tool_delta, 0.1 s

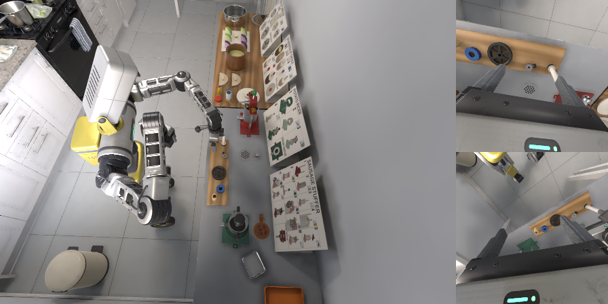R -235 781 428, 0 100 0, 38 0 93, 110. L -37 979 600, 1 100 0, 9 0 100, 103. Base. Camera 1161, 3 88 48, 100 -3 0

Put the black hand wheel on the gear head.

R500500500 L488454532500500510500 B500500500
